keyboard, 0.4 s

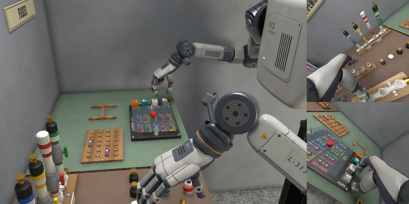R 40 545 1167, 0 100 -1, -99 0 -16, 34, tips 15 22 124, 23 71 125, 6 71 125, -10 40 66, -22 39 60. L 38 426 416, 0 100 -1, 99 0 12, 96, tips 15 12 123, 21 -106 124, 4 -106 125, -13 -107 122, -28 -104 102. Base. Camera 629, 0 46 89, 100 0 0

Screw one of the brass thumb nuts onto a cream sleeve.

R> d6 f28 w27 e2 index 0 1 0
